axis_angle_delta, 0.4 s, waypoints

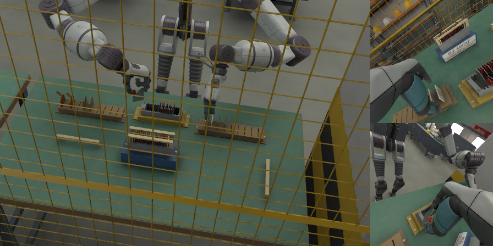R 606 -112 160, 0 1 -100, -52 85 1, 29, tips 22 24 153, 22 91 154, 9 55 80. L 623 202 112, 0 0 -100, -100 1 0, 43, tips 22 -14 153, 22 -101 154, 8 -54 93. Base. Camera 2002 209 1420, -70 -5 -71, -14 99 6

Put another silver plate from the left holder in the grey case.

right position: -0.6 6.2 -0.1; rotation: -0.02 0.01 1.00 40.9; gripper: 1.4; thumb: 0.1 0.6 -0.1; index: 0.1 -0.5 -0.1; middle: 0.0 0.0 0.0
left position: 0.6 5.9 -0.1; rotation: -0.93 0.27 0.24 0.2; thumb: 0.0 0.0 0.0; index: 0.0 0.0 0.0; middle: 0.0 0.0 0.0
base: 0.0 0.0 0.0
